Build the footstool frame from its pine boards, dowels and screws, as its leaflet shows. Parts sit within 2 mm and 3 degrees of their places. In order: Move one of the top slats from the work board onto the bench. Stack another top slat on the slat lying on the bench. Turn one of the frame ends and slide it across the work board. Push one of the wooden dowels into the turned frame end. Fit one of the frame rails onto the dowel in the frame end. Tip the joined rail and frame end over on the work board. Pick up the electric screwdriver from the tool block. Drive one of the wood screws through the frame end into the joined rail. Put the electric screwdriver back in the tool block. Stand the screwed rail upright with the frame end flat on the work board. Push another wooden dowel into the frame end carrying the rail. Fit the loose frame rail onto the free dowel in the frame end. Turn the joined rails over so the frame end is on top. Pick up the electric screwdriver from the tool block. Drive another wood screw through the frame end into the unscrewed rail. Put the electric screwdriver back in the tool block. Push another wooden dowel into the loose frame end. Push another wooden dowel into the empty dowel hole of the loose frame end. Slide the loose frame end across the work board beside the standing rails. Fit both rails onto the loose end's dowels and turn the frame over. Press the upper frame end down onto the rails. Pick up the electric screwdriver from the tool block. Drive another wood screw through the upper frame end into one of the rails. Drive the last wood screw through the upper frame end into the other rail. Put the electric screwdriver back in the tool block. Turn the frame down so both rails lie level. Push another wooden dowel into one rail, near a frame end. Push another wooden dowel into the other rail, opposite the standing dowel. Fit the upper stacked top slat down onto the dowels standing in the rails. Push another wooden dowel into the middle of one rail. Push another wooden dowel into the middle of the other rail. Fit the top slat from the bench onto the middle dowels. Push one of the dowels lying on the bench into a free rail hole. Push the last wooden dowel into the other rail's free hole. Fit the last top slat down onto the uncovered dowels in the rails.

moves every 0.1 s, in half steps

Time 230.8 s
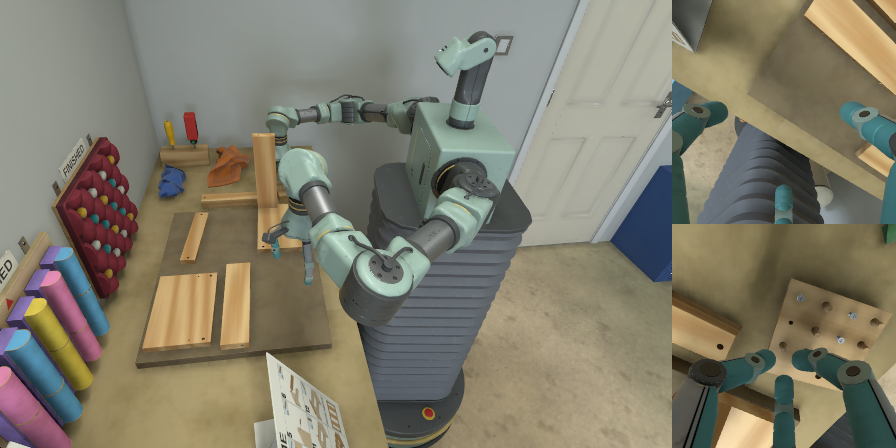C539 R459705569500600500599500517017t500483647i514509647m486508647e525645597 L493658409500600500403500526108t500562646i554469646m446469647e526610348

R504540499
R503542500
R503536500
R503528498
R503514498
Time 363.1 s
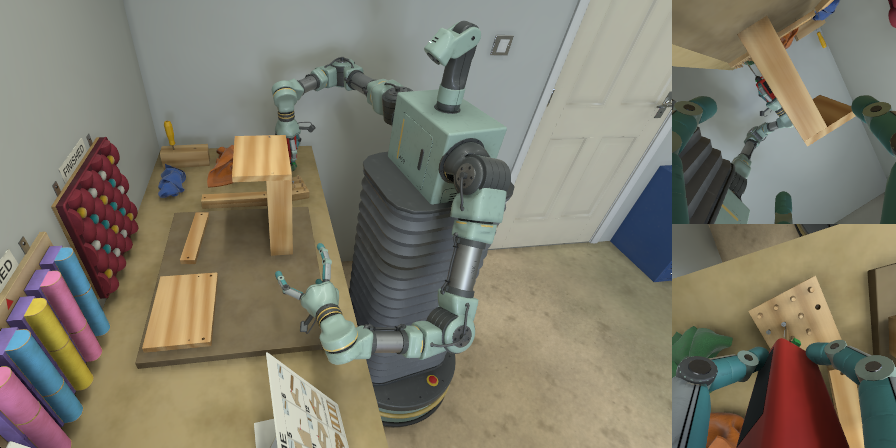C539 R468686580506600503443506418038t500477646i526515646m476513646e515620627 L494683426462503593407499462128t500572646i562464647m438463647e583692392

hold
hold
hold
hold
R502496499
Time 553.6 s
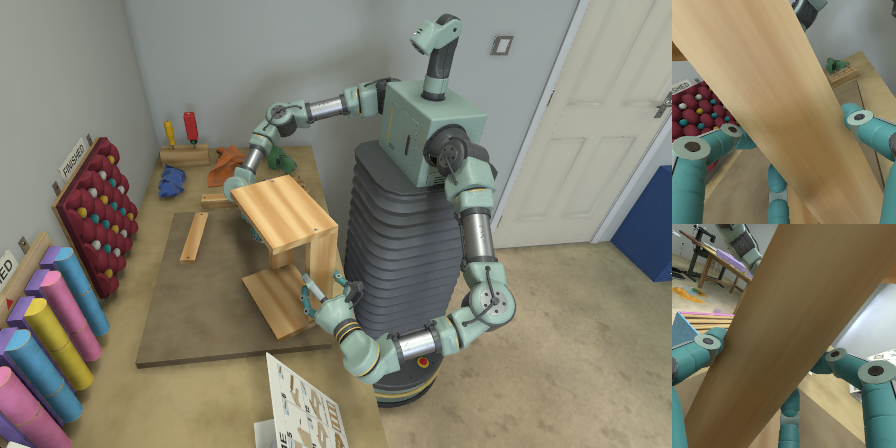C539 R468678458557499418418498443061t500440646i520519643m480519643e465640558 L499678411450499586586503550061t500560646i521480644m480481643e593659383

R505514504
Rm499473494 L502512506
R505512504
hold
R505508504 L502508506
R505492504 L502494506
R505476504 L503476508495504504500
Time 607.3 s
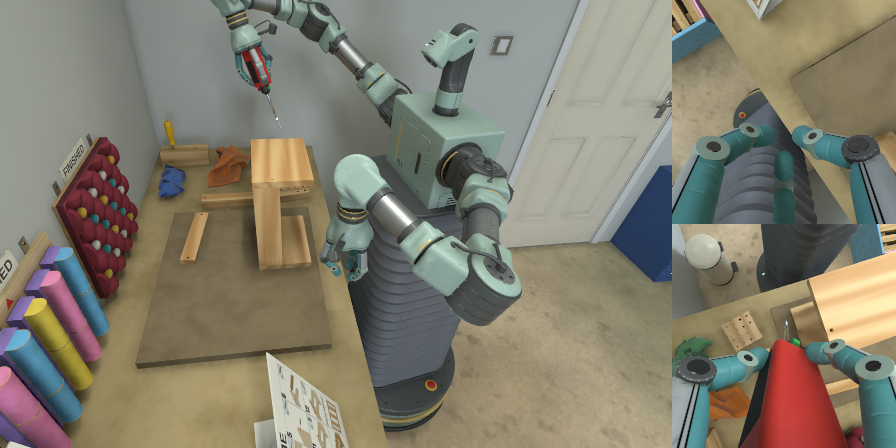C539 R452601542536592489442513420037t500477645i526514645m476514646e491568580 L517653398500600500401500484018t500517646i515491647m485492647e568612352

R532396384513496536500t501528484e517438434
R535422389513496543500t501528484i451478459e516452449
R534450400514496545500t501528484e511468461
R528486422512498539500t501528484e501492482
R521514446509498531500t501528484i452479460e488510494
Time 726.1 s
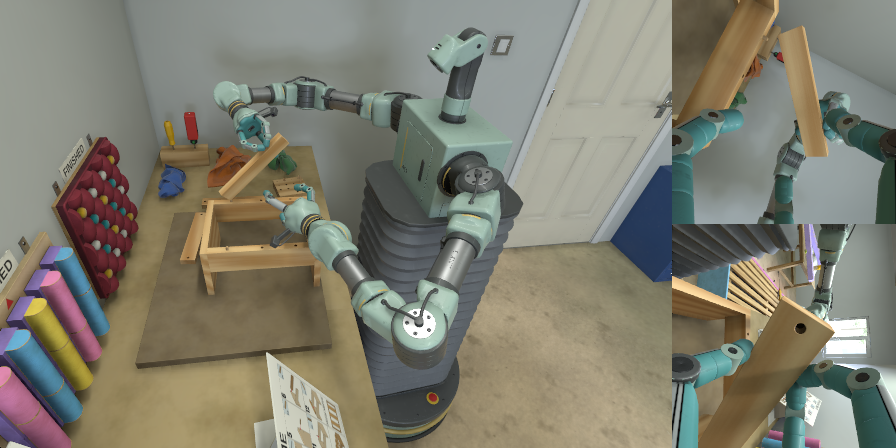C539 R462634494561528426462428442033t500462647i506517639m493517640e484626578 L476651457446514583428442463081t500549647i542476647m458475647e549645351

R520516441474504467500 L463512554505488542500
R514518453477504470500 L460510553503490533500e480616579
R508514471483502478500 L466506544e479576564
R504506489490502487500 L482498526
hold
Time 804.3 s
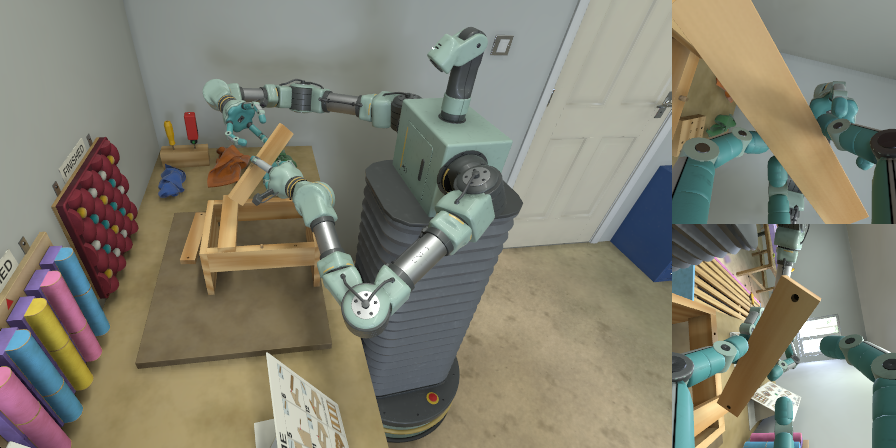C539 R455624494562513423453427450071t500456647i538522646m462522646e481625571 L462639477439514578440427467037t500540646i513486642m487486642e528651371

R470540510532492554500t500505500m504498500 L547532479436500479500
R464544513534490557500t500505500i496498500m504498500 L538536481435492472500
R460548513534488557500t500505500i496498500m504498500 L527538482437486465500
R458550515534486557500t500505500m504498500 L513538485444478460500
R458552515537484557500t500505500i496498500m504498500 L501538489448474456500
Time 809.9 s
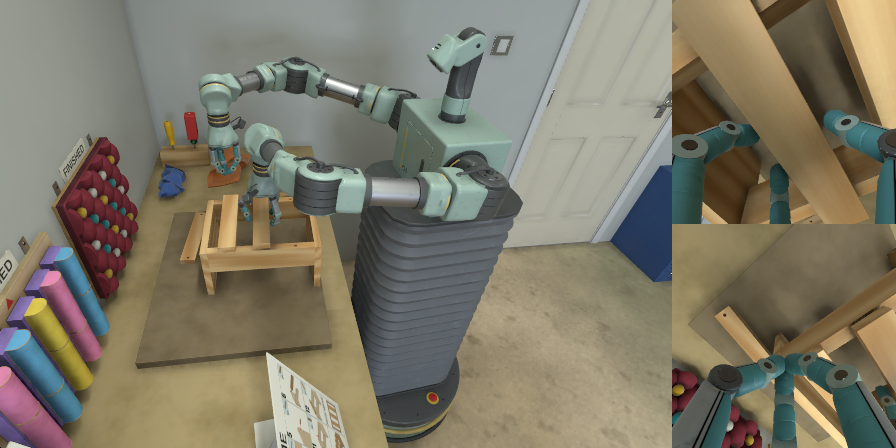C539 R427659504500600500552500415000t500493647i507504647m494504648e477602555 L462675469497600498401497484062t500549646i528479645m472480645e502609411

L504496499t500496500i509499501
Lt500494500m498500501
Rm505498497 Li501501501m499501501
hold
hold
L503496498
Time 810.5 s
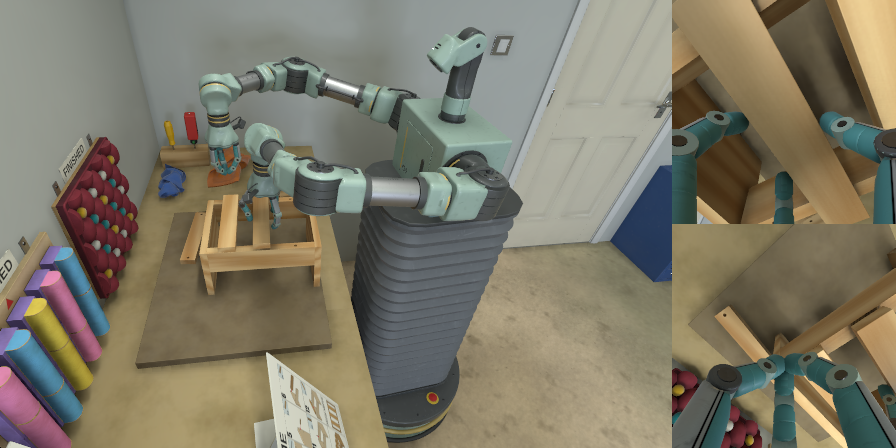C539 R427659504500600500552500415000t500493646i507504647m494504647e477602555 L462675469497600498401497484070t500544647i537478647m463479647e502609411

L502484499
L503470500
L503458500
L504456499
L503466498
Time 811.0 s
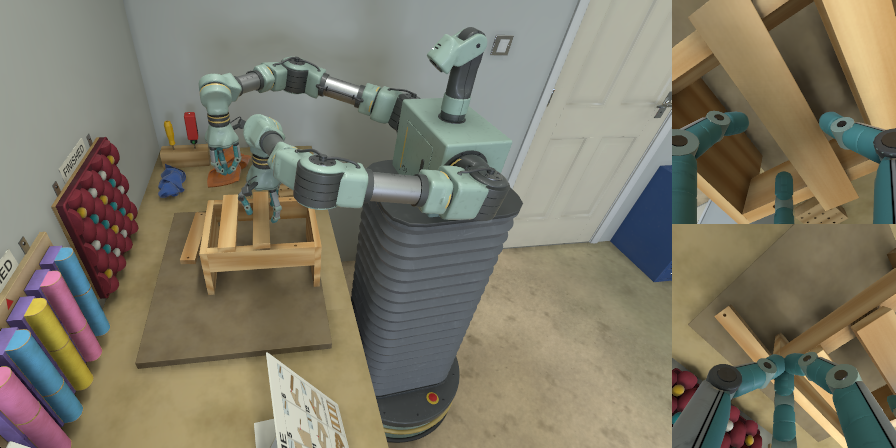C539 R427659504500600500552500415000t500493646i507504647m494504647e477602555 L462669469497600498401497484070t500543646i537478647m463479647e502605411

Rt500503498m505499497
hold
hold
hold
R510496497 L505498496500494500500t500495500i496503500m504502500
R518496494 L505496494500486500500
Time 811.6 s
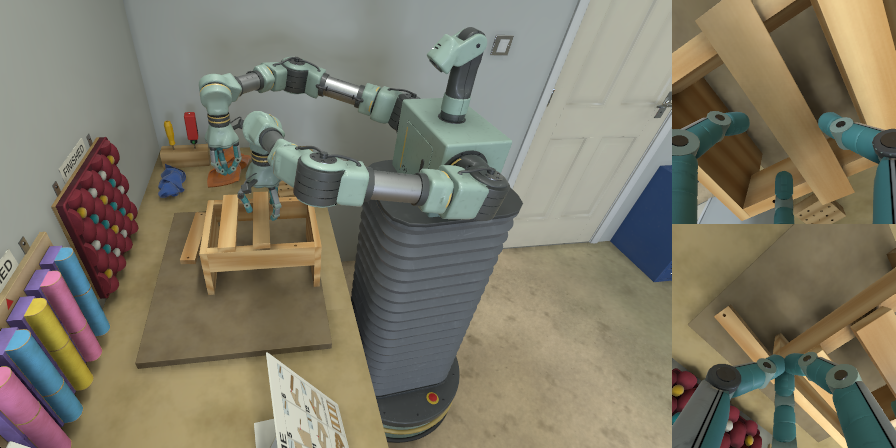C539 R428659504500600500552500415000t500493646i507504646m493504647e477602555 L462667469497600498402497482066t500541647i536479647m464479647e502604411

R528496491 L505494486500474500500t500495500i496503500m504502500
R535496486 L504490476502466499500t500495500i495503500m505503500
R543496484 L504488466502454499500t500495500i495503500
R548496480 L505486458503448500500t500495500i495503500m505503500
R558498477 L505484451503442500500t500495500i495503500m505503500
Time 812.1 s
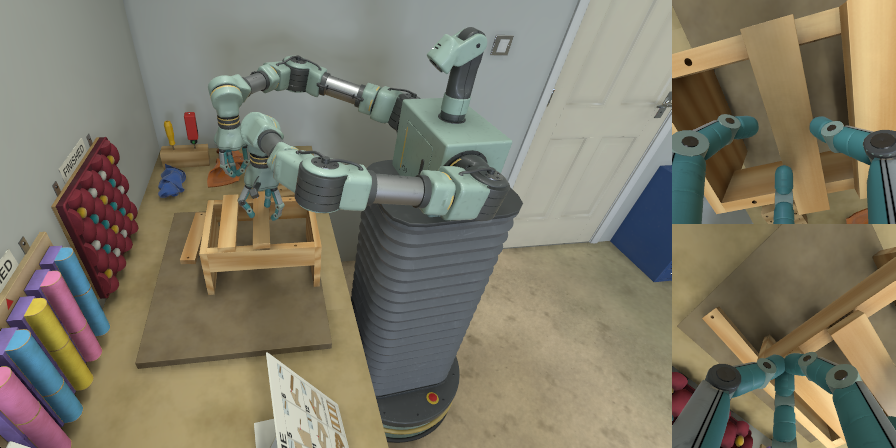C539 R435659502500600500552500415000t500493646i507504646m493504647e478602558 L462666464498600499410498457053t500534647i530483647m470483647e503604407

R564500475 L506484449503440500500t500495500i495503500m505503500
R567504476 L505486448502440499500t500495500i495503500m505503500
R564506475 L505488448502440499500t500495500i495503500m505503500
R558510477 L505490448502440499500t500495500i495503500m505503500
R552514480502502499500 L505492448502440499500t500495500i495503500m505503500
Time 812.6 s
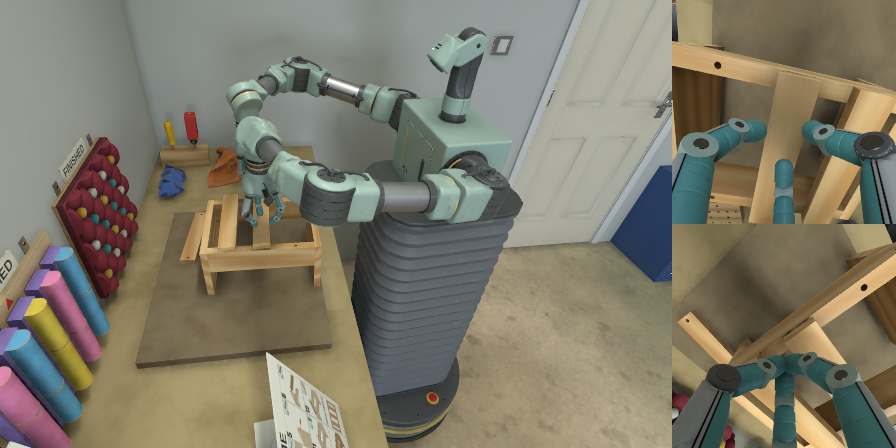C539 R449661496500600500552500415000t500493646i507504646m493504647e478603560 L463663452499600500442499418035t500526647i522488647m478487647e506604397

R542516483 L506496452502442499500t500495500i495503500m505503500
R533518487 L504502456499446498500t500495500i495503500m505503500
R523520490 L504508466499452498500t500495500i495503500m505503500
R515522496 L503514475499462498500t500495500i495503500m505503500
R509518498 L505518486500474500500t500495500i495503500m505503500
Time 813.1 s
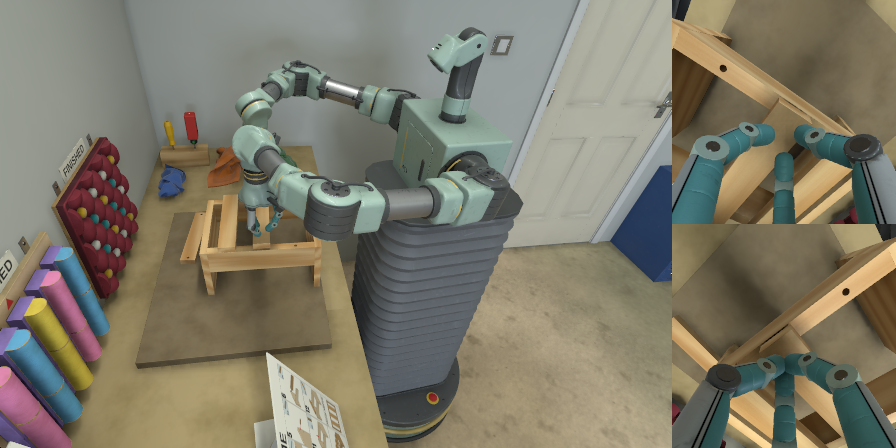C539 R454665494500600500551500414000t500493646i507504646m493504647e478606560 L463664444500600500474500403021t500519647i516491647m484491647e509606390

R504516499 L502520493500486500500t500495500i495503500m505503500
L503514498t500495500i495503500m505503500
Lt500495500i494503499m505503499
Rm506498497 Lt500495500i494503499m505503499
Lt500495500i495503500m505503500
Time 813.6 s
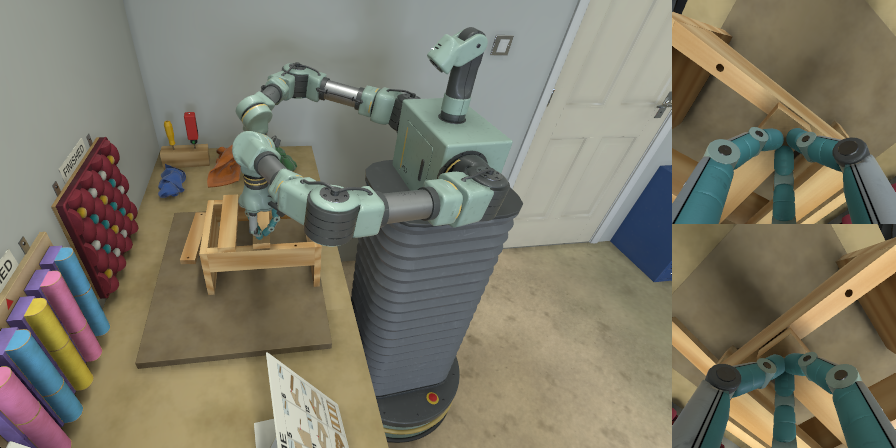C539 R455668494501600500551500414000t500493646i507504646m494504647e477608560 L463667443500600500480500402003t500511647i508496647m492495646e509609390

Lt500495500i496502500
Lt500495500i496502500m504502500
Lt500499499i497501498m503501498
R503498500 Lt500496497i493504496m507504496
L502498499t500495497
R503502500 L502502499t500495498i493504497
R503510500 L502510499
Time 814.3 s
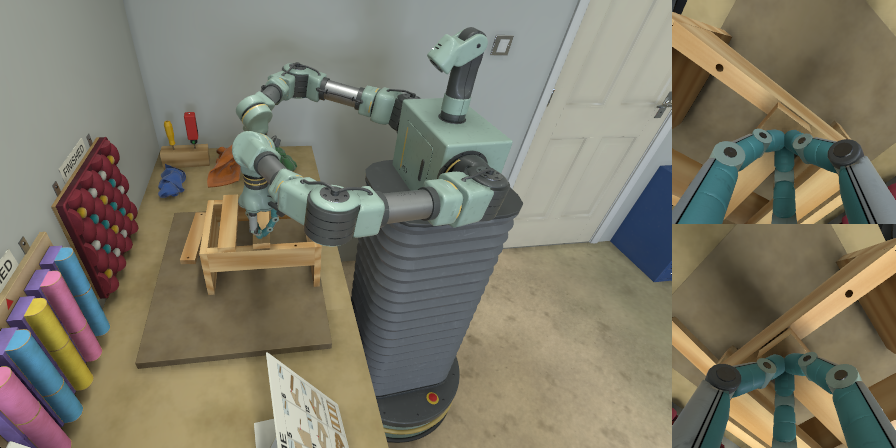C539 R455668494501600500551500414000t500493646i507504646m494504647e477608560 L463668443500600500480500402000t500508647i506497647m493497647e509609390

R503518500 L503518500
R503522500498498501500 L503522500
R503522500 L503522500
R503522500m505498498 L502522499
R503528500 L502526499
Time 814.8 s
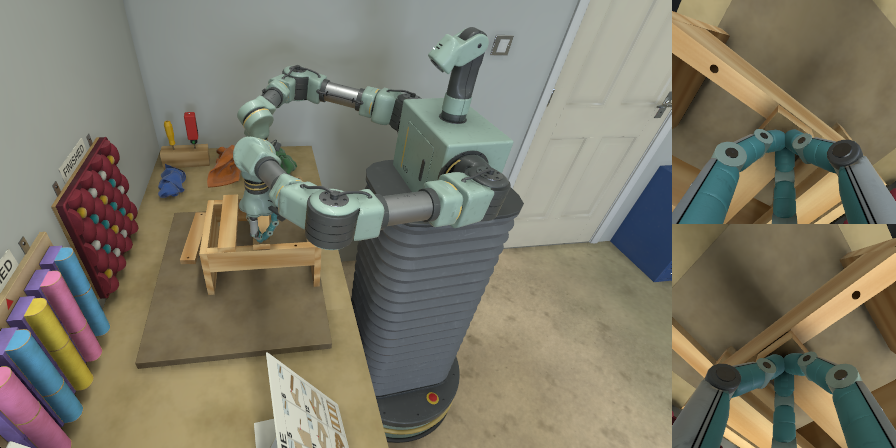C539 R455671494499600499552500415000t500493646i507503646m494504646e477610561 L463671443500600500480500402000t500508647i505497647m493497647e508611390

R503534500t500513493i485492490m516492490 L502532499502498499500
R503534500502500499500t500522486i474486479m527485478 L500532497t500486493i483509489m518509489
R501532502t500526482i469483473m532482472 Lt500477486i472515478m528515478
Rt500526483i471484475 Lt500473482i468518471m533518471
Ri471484475 L499530498499500498500
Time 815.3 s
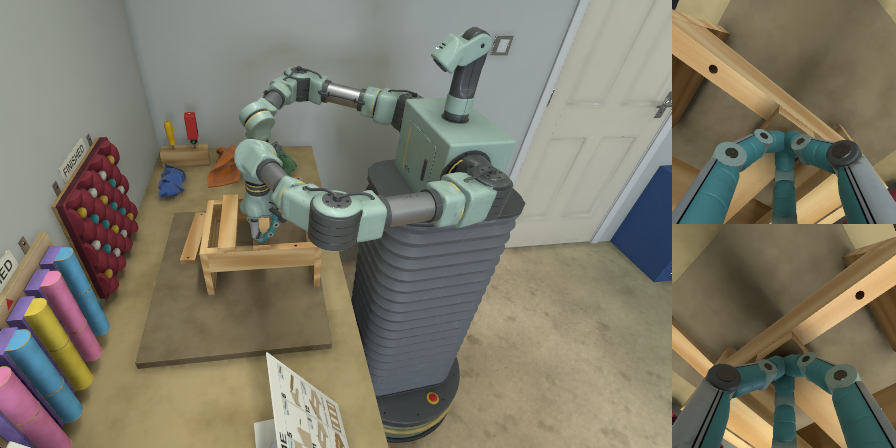C539 R455672494498600499552500415000t500495645i506503645m495503645e477611561 L463672443499600501481500402000t500507646i505498646m494498646e508613390

hold
hold
Rm531481473 L499534498
Rt500526484 L499538498
L499540498t500475483m531517472
Rt500526483 L499542498t500479486i473515478m527515478
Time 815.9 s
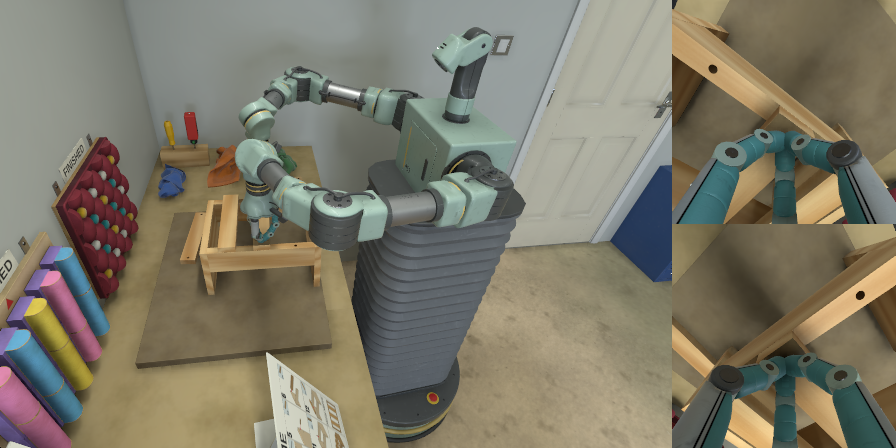C539 R454672494498600499552500414000t500496645i506504645m495504646e477611560 L463672444499600500481500402000t500507646i505498646m495498646e508613390

Ri471483474 Lt500482489i477513483m523512483
Lt500486493i482510488m518509488
Lt500490496i487507493m513506493
Lt500492496i489506494m511505494
Lt500491496i488506493m512506493
R503528500t500525483i471483475
R503512500t500517489i479487483m523485482 L500528497t500495498i493504496m507503496
R503494500t500500497i495497495m505495495 L500510497t500504500i502498499m498498499
R504470502502504496500t500489501i507504501m492503501 L500490497500502497500t500510501i509495501m492495501
R507450509502508499500t500488501i508505501m490504501 L504468499503502500500t500510501i509495501m492495501
R520440525500518500500 L516440508508510501500t500509501i508495501m493496501
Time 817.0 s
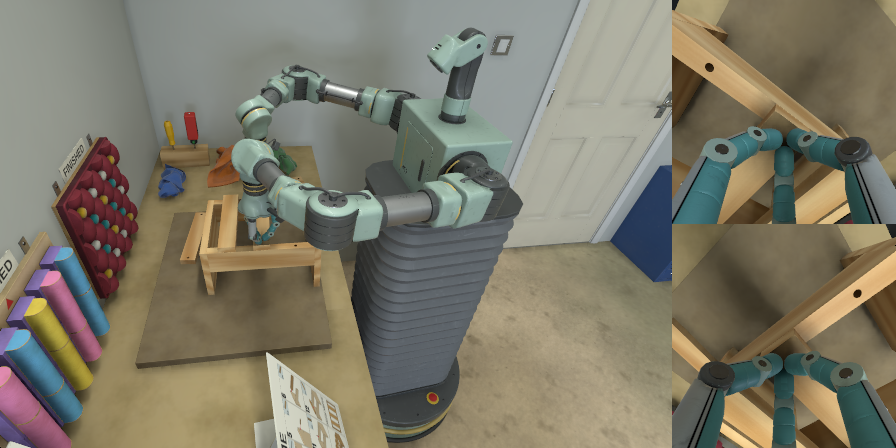C539 R454669494500600500550500413007t500487646i510506645m491505646e478609561 L462671443501600500480500402010t500514646i511494646m489494646e508611390

R533454545498526501500 L529420521517518502500
R544482577498538501500 L547414544526530500500t500501500i502499500
R550510600500546500500m499501500 L557422567534538499500e506502488
R554540618502552499500 L564434589540544499500
R556560624502552499500 L563448603544548501500
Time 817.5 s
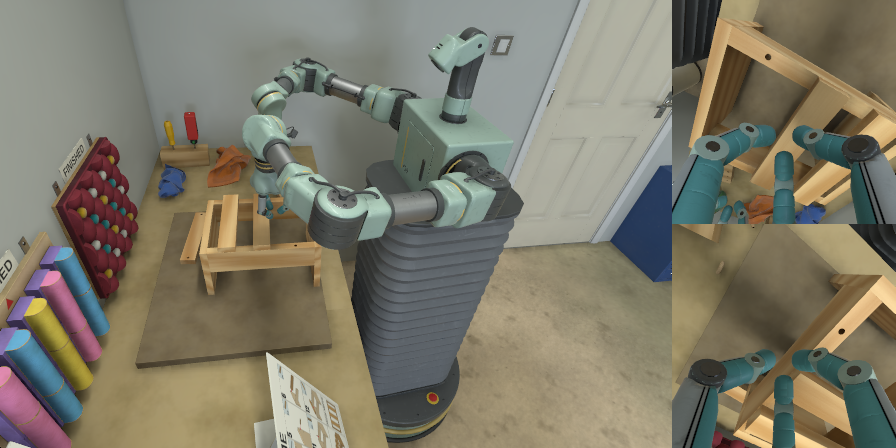C539 R463666511499600500524500403018t500483647i514509646m485508647e485609578 L472654454502598520459519411018t500517646i515492646m486492646e511608386

R556576624500552500500 L558460617546546504500
R556584621500550500500 L551468625546542507500
R555592614500548500500 L536480631547536512500
R553598608500546500500 L519488635543530517500
R550606600500544500500 L493498632540520522500
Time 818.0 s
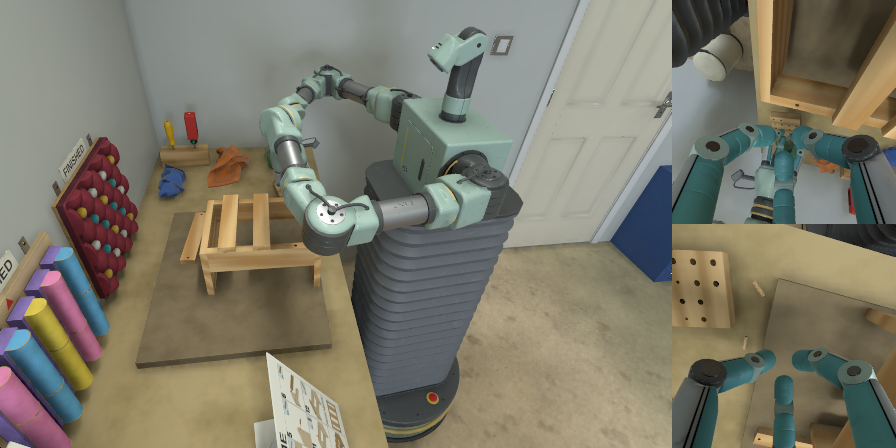C539 R474685538499600500486500401018t500483647i514509646m485509647e504621602 L481648483507586550433541438018t500517646i515492646m485492646e506619394

R544612592500542500500 L474502626535510526500
R536614576502538499500 L455508608529502528500
R529608556502532499500 L449510588523498530500
R517588532500522500500 L451510558517496525500
R510564513 L464508535512496521500
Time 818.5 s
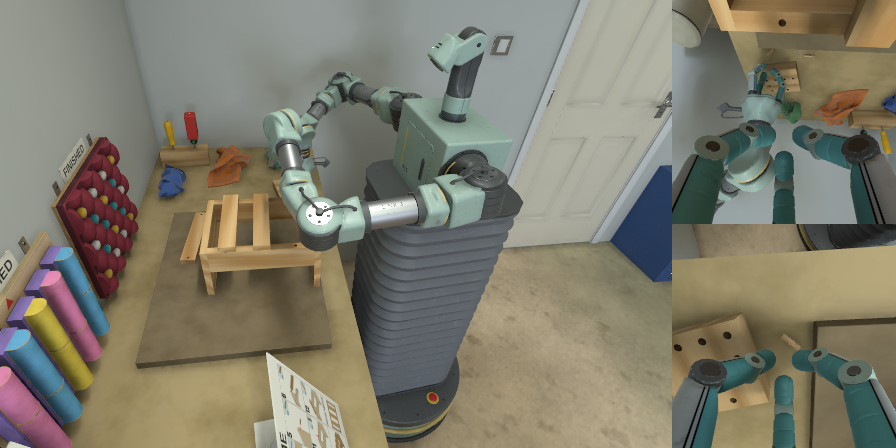C539 R481710554500600500459500409018t500483647i514509646m485509647e516629611 L472649507493574567422538450018t500517646i515492646m485492646e503629407

R503534500501504502500 L480504513
R503514498
hold
hold
hold
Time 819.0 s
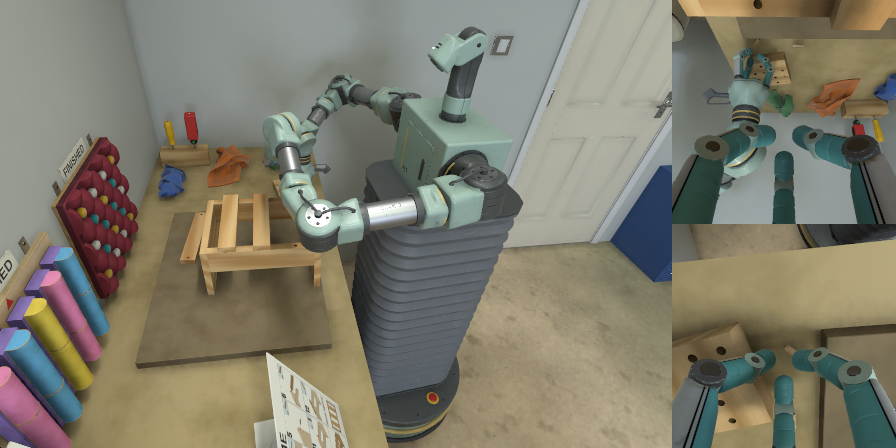C539 R482715554500600500458500409018t500483647i514509646m485509647e516630610 L469650509488572569421535450018t500517646i515492646m485492646e503631408

R503516498497500500500e489500493
R503534498e488508491
R502546496
R503538498500498500500
R503524498
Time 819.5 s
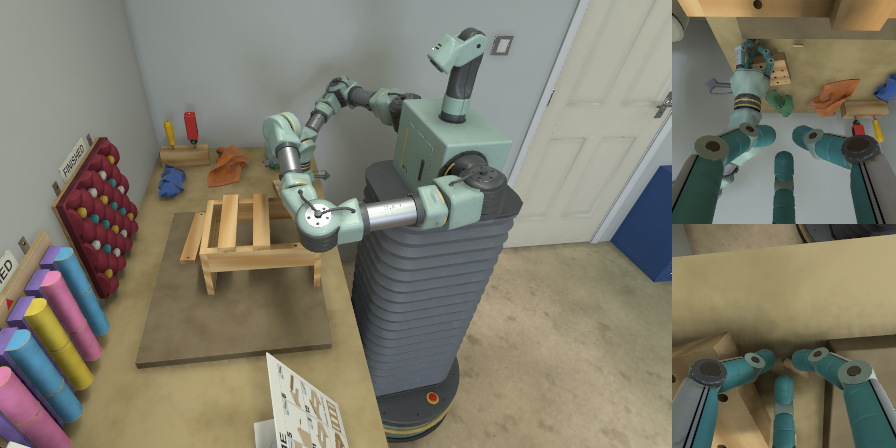C539 R482722554500600499458499409018t500483647i514509646m485509647e515632609 L468650509488572569421535450018t500517646i515492646m485492646e503631408

hold
hold
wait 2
Rt500504500i497498500m504498500
Rt500505500i496497500
Rm504498500
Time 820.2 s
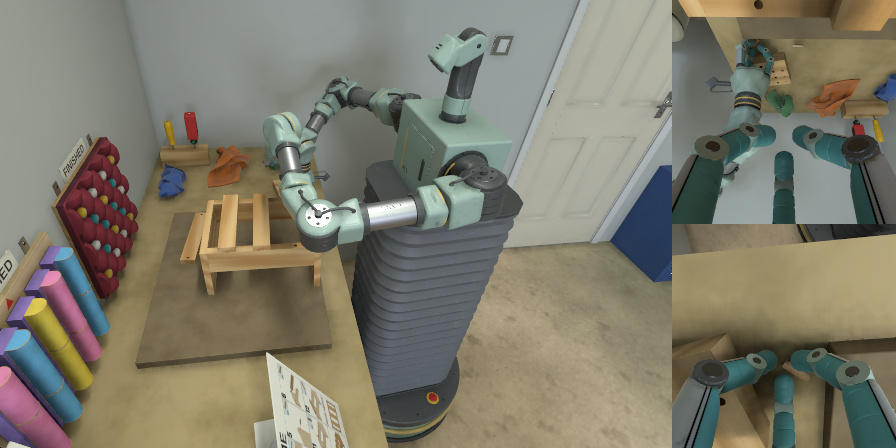C539 R482722554500600499458499409013t500485646i513507647m487507647e514633609 L469650509488572568421535450018t500517646i515492646m485492646e503631408

R504498499t500505500i496497500m504498500
Rt500505500i496498500m504498500
Ri496498500m504498500
Rt500505500i499500500m501500500
Rt500501500i498499499m502499499
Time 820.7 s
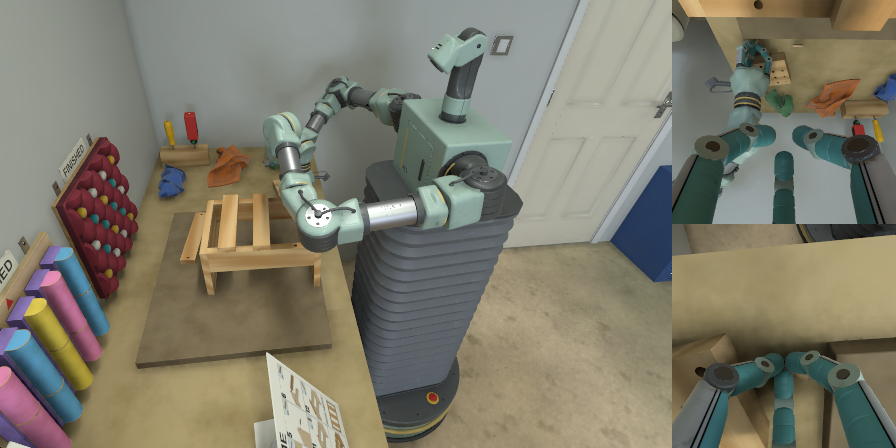C539 R482722554500600499459499409004t500491647i509505647m490505647e514633609 L469650509488572569421535450018t500517646i515492646m485492646e503631408

Rt500503498i494497497m506497497
Rt500504497i492495495m508495495
Rm508496496
R502498499
Ri494499498
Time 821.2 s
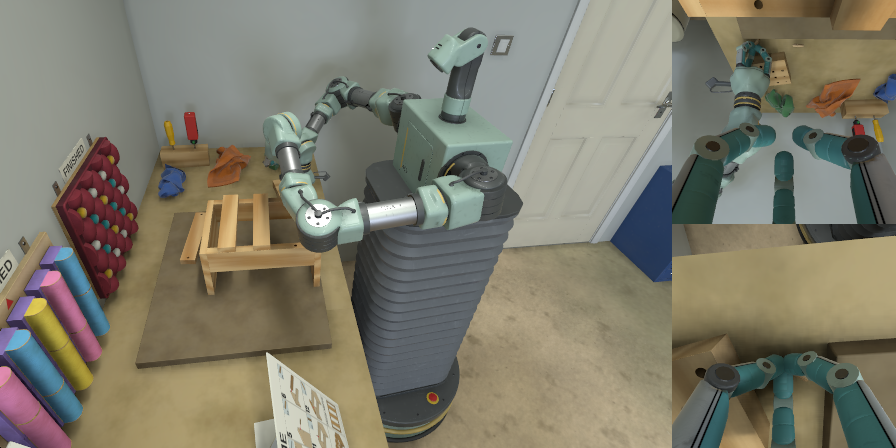C539 R482722554500600499459499409000t500493646i507503645m492504646e514633609 L469650509488572569421535450018t500517646i515492646m485492646e503631408

Rm506498497
hold
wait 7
R502496499
R502492499
R502490499i494500497
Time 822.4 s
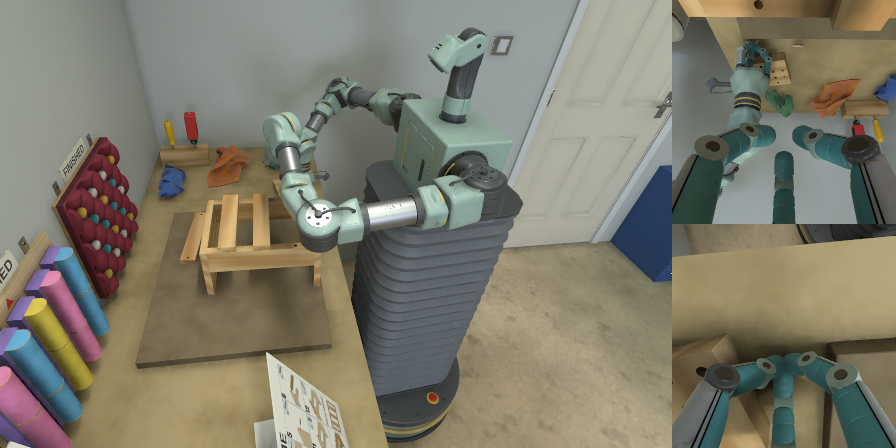C539 R482722554500600499459499409000t500493645i507503646m492504646e514633609 L469650509488572568421535450018t500517646i515492646m485492646e503631408

R502486499t500503498i494498496m507497496
R503484498t500504498i493497496m507496496
R503484498
R503488498
hold
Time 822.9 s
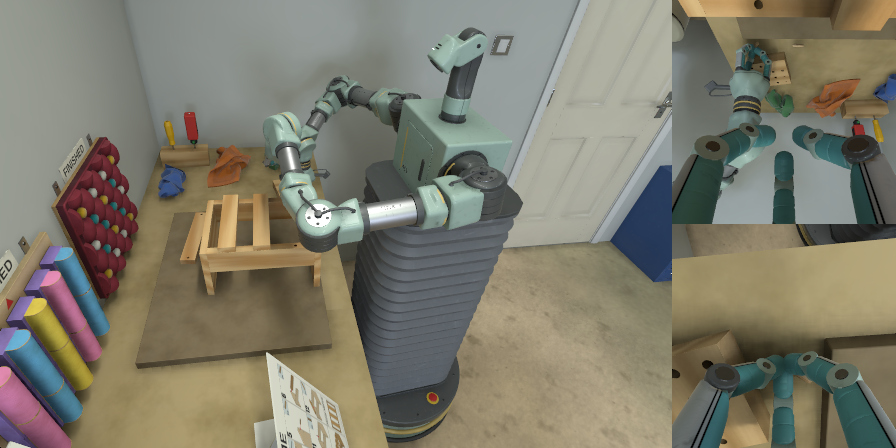C539 R482720554500600499459499409000t500493645i507503646m492504646e515632609 L469650509488572568421535450018t500517646i515492646m485492646e503631408

hold
Rt500503499i494498497m506498497
Rt500501500i497499499m503499499
Ri497499498
Rt500501499
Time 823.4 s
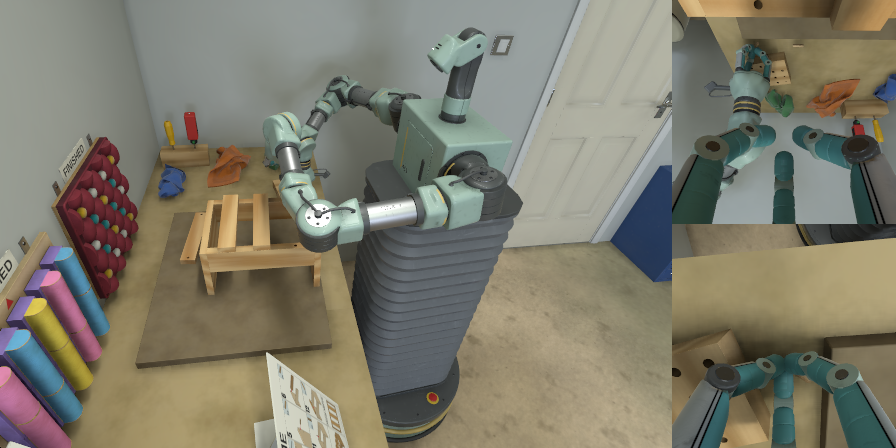C539 R482720554500600499459499409000t500493646i508504646m492504646e515632609 L468650509488572568421535450018t500517646i515492646m485492646e503631408

hold
hold
Rt500503501i501501501m499501501
R503496498
R503490498t500502500m500501500
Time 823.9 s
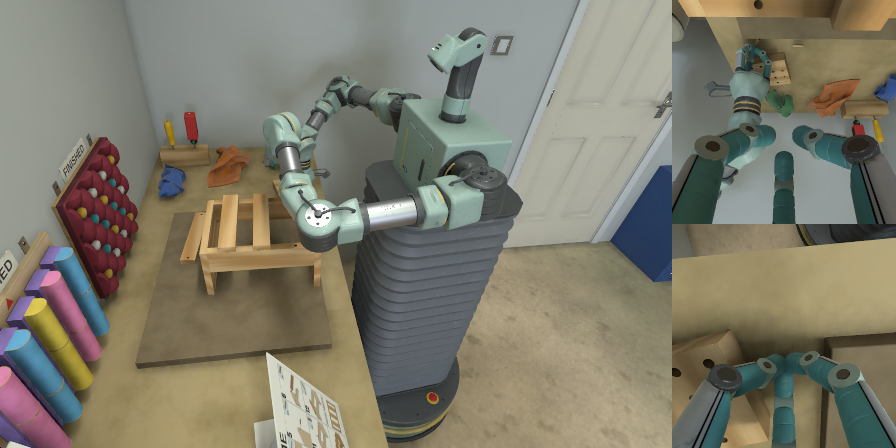C539 R482720554500600499459499409001t500494647i509505647m491505647e515632609 L469650509488572568421535450018t500517646i515492646m485492646e503631408

R503486498t500503498i494497497m506496497
R502480499m507496497
R503478500i494496497
R503476500
R503478500
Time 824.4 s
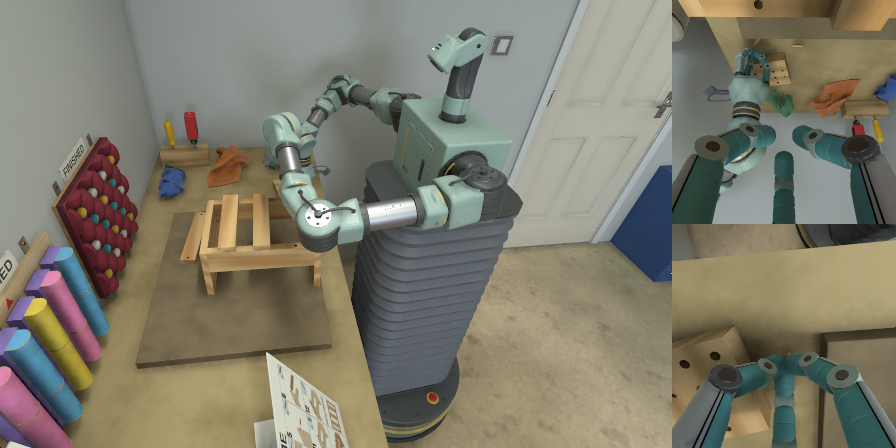C539 R482716554500600499458499409000t500494646i507504646m493504647e516630610 L469650509488572568421535450018t500517646i515492646m485492646e503631408

hold
hold
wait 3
R503496498
R502496496
hold
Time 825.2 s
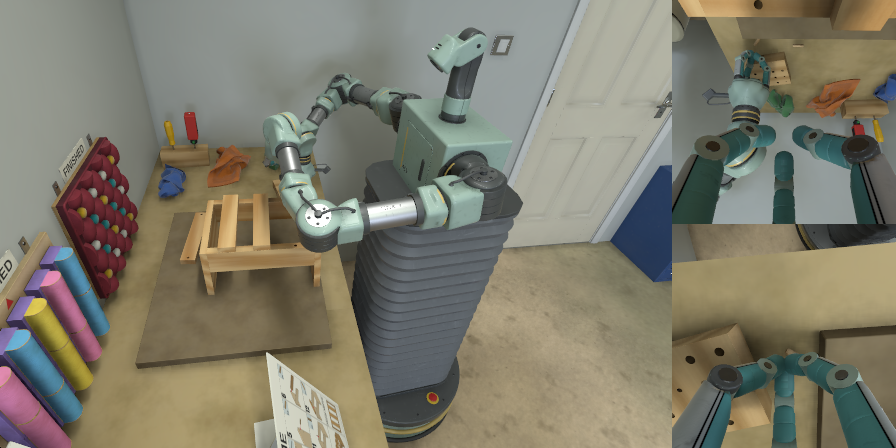C539 R482715554500600499459499409000t500493646i507504646m493504647e516630610 L469650509488572568421535450018t500517646i515492646m485492646e503631408

hold
hold
R500506497
R498516494m504497498
R498524491
R499526493
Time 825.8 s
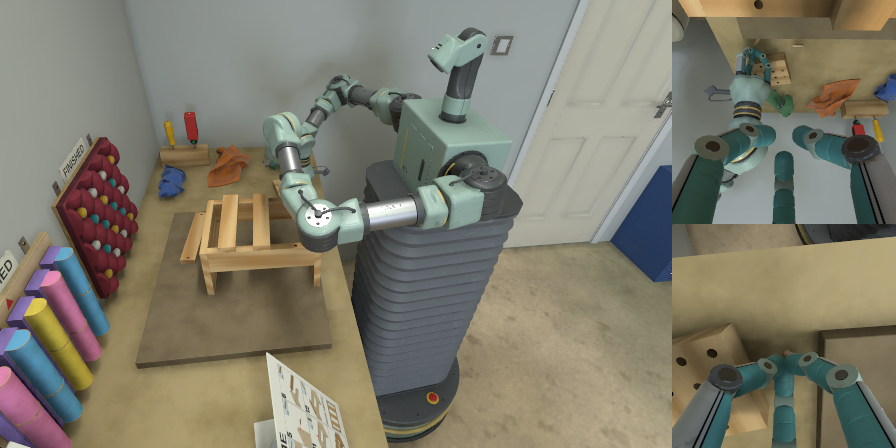C539 R481717553500600499459499409000t500493647i507504646m493504647e515631609 L469650509488572568421535450018t500517646i515492646m485492646e503631408

R502524496
R502520499
R502514499
R504510499
Rt500503498m505498497
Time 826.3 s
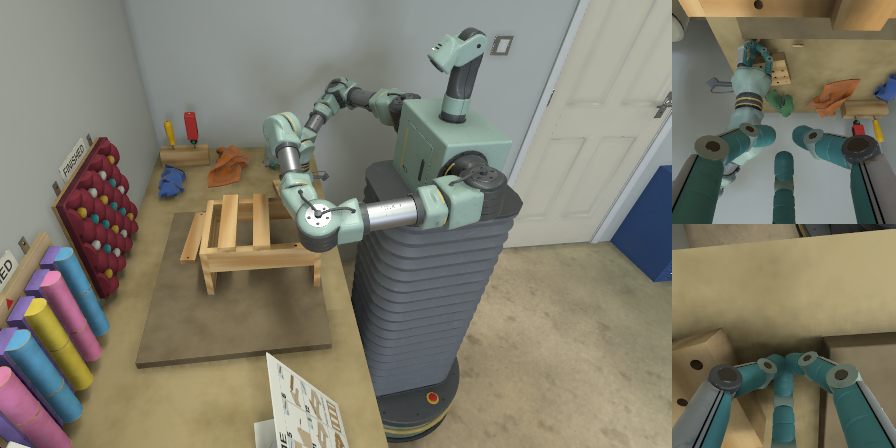C539 R481722553500600499459499409000t500493647i508504646m493504647e514633608 L469650509488572568421535450018t500517646i515492646m485492646e503631408

R502502499t500505497i492496496m508496495
R502502499t500506497
hold
R507500499m508496496
R513500500
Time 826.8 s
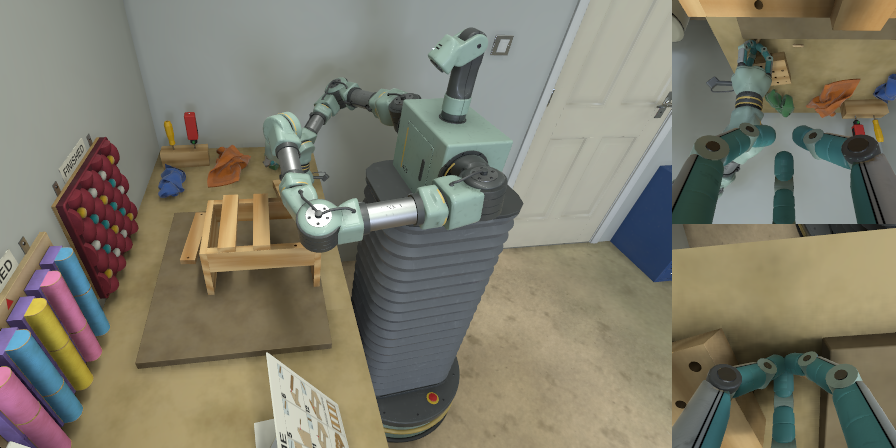C539 R481722553500600499458499409000t500493646i507504646m493504646e514633608 L469650509488572568421535450018t500517646i515492646m485492646e503631408

R521500501
R530502502
R536500505
R539500505
R539500508
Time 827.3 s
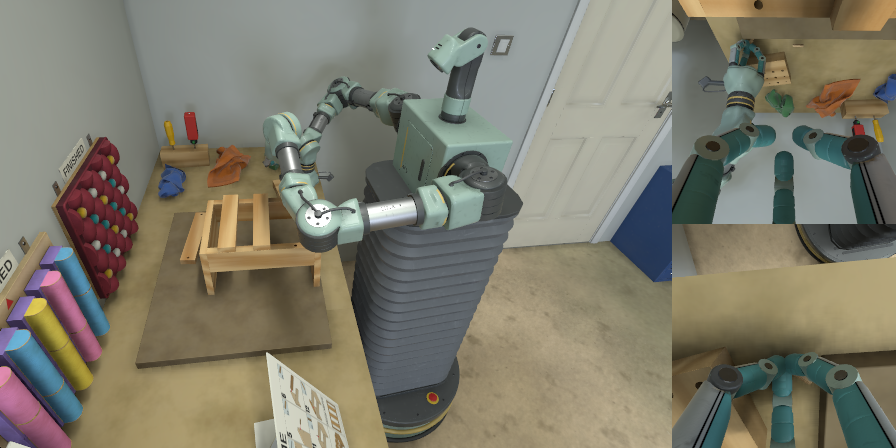C539 R485722553500600499459499409000t500494646i507504646m493502646e516633610 L469650509488572569421535450018t500517646i515492646m485492646e503631408

R535500506t500505497i492495495m509497495
R528500504t500506497i492495495m509496495
R522500503
hold
Rt500506497
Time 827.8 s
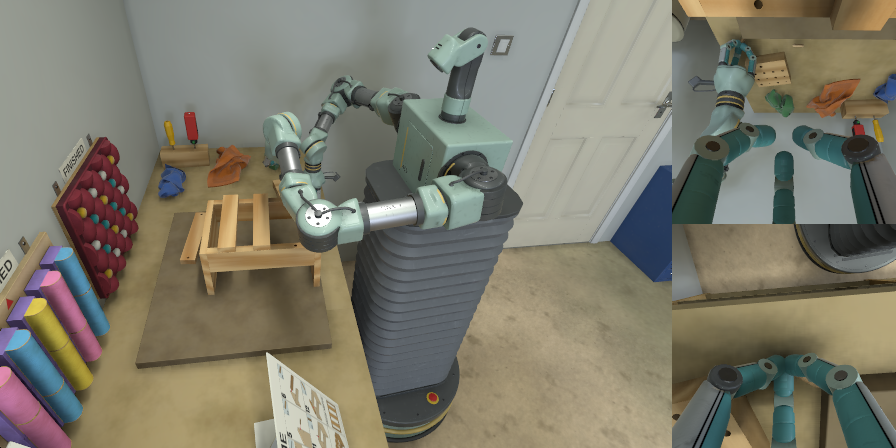C539 R491723555500600499459499409000t500494646i506504646m493504646e519632612 L469650509488572568421535450018t500517646i515492646m485492646e503631408

Rt500503498i495497497m505497497
Rt500503499i496497498m505498498
Rt500502499i496498498m504498498
R503494498i496498498m504499498
R503480498t500499499i499499499m501500499
R503464498t500494500i504502500m497503500
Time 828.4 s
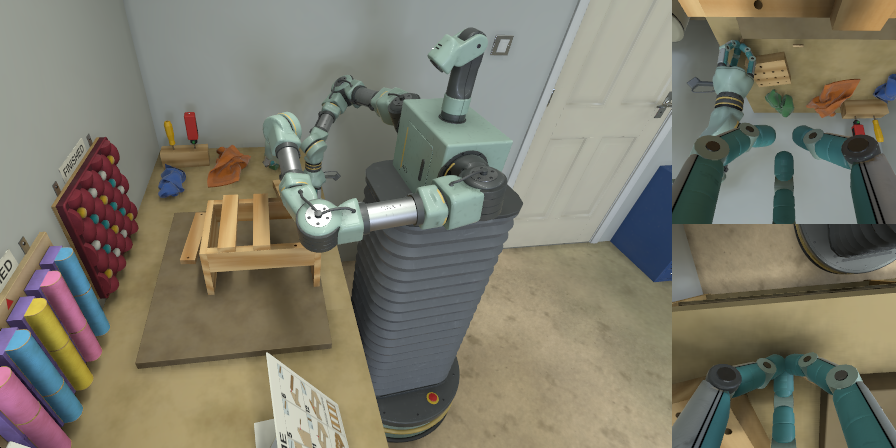C539 R492721555500600499458499409000t500492646i507504646m492504647e519632612 L468650509488572568421535450018t500517646i515492646m485492646e503631408

R502452499500496500500t500491500i507504500m493505500
R502450499500490500500t500492500
R493452498500476500500t500495500
R486456495500460500500t500499500m498501500
R475460494500444500500i501500500
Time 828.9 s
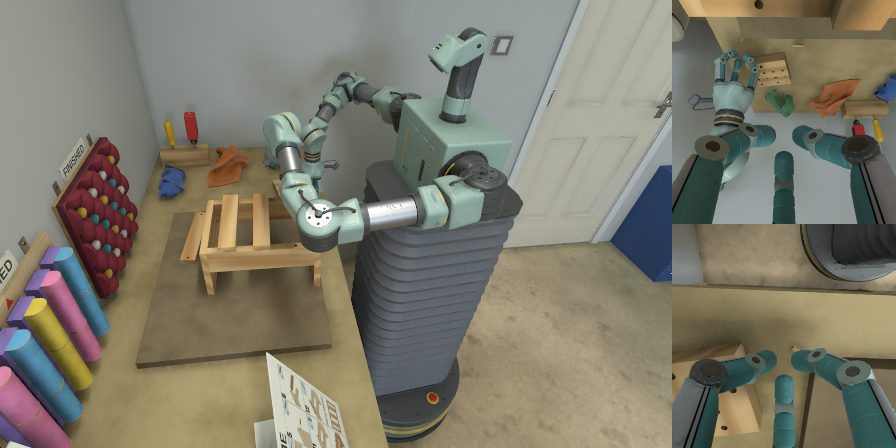C539 R490711554500600499474499403016t500484646i514508646m486508647e521629613 L469650509488572568421535450018t500517646i515492646m485492646e503631408

R467464493500434500500e477488487
R460468491501428502500e471484485
R454472490501426502500e468490482
R454478490501424502500e467492480
R451482490500424500500
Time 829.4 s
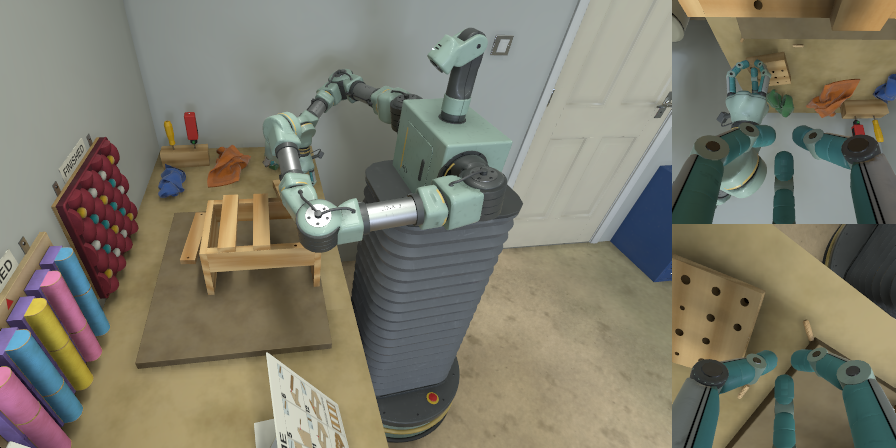C539 R480705553500600500528500404016t500484646i514508646m486508647e516626611 L468650509488572568421535450018t500517646i515492646m485492646e503631408

R451486490500424500500
R449486489500426500500
R450488491501426502500
R451492490501424502500
R451494490501424502500
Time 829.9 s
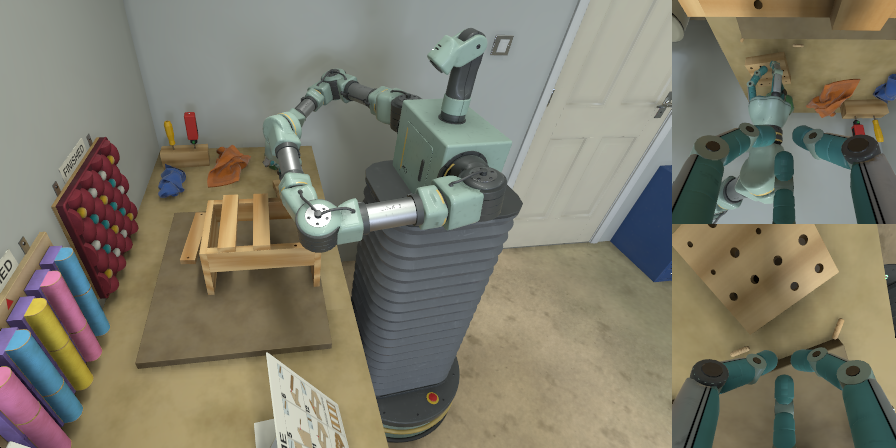C539 R470704551500600500572500430016t500484646i514508646m486508647e509625606 L468650509488572568421535450018t500517646i515492646m485492646e503631408

R451498490500424500500
R450498491498424501500
R450502491498424501500
R451506490501424502500
R454510490501426502500
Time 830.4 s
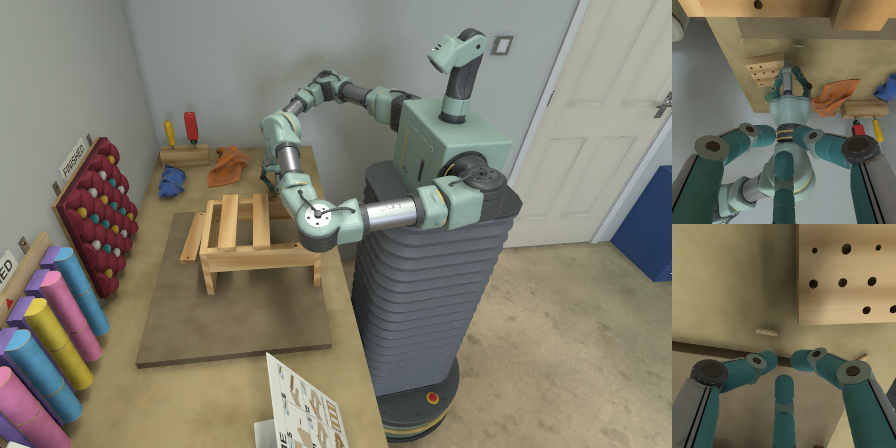C539 R457705549500600500599500487016t500484646i514508646m486508647e502624600 L469650509488572568421535450018t500517646i515492646m485492646e503631408

R457514490501426502500
R461520492500428500500e471502469
R471526495500436500500e471500469
R481528495500448500500e478506474
R492532496500466503500
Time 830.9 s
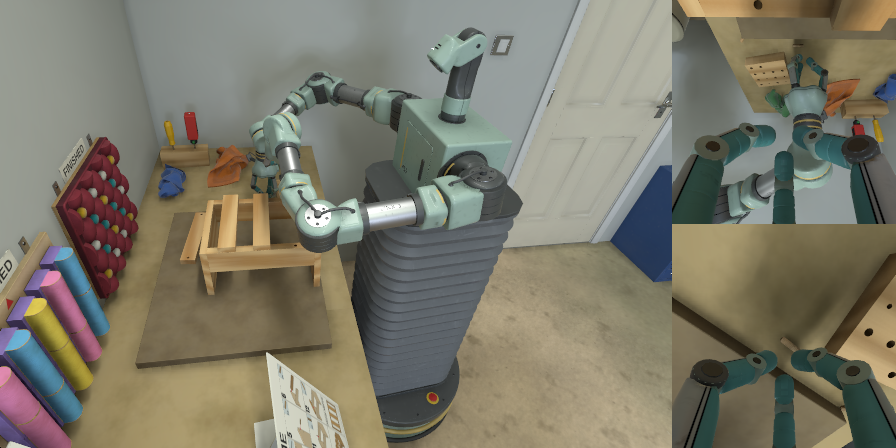C539 R449710548501600500594499535016t500484646i514508646m486508647e496624594 L468650509488572568421535450018t500517646i515492646m485492646e503631408

R499530498501482502500
R502520499
hold
hold
hold
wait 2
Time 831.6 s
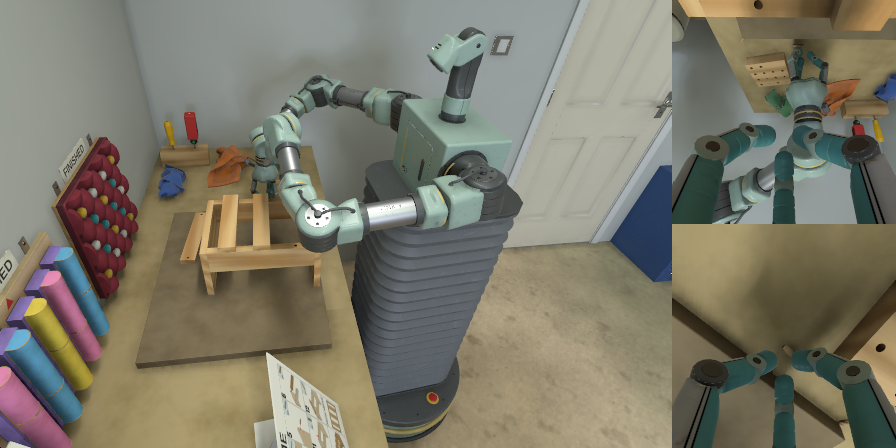C539 R449714548500600500592500539016t500484646i514508646m486508647e495626593 L469650509488572568421535450018t500517646i515492646m485492646e503631408

R504516499498500501500
R506536501
R506548501
R504542499
R503524498
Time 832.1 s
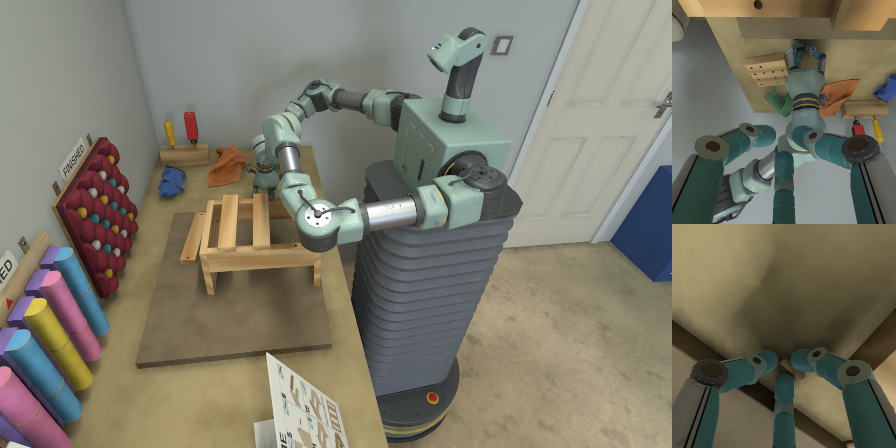C539 R449722548500600500592500540016t500484646i514508646m486508647e495630592 L468650509488572568421535450018t500517646i515492646m485492646e503631408

hold
hold
Rt500503500i497498500m503498500
Rt500504500i496498500m504497500
Rt500504500
Rt500504500i496498500m504497500
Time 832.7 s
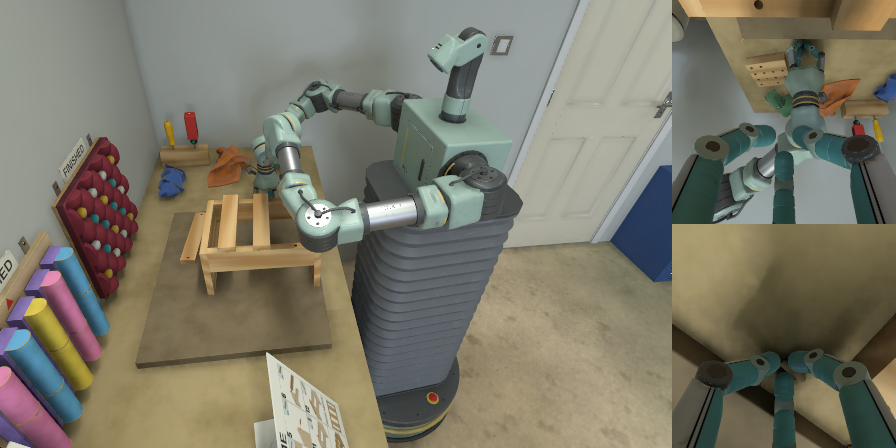C539 R450722548500600500592500539009t500488646i511506646m489506646e495631592 L469650509488572568421535450018t500517646i515492646m485492646e503631408

Rt500504500i496498500m504498500
Rt500504500i496498500m504498500
Rt500501500i498499499m502499499
Rt500503497i494497496m505497496
Rt500504497i493496495m507496495
